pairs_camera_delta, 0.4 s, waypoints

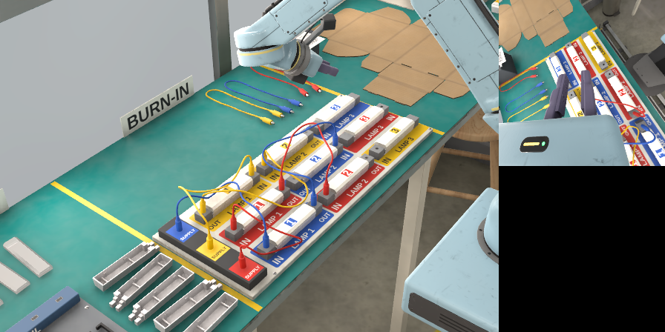R 163 -194 1430, 75 15 64, 49 52 -70, 21. Base. Camera 1750, -4 -79 -61

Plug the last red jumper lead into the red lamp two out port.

position x=+3 y=-21 z=+73 rotation rx=-7.4 ry=+0.0 rz=+24.8 | base forward=+0 left=+0 turn_left=+0.0
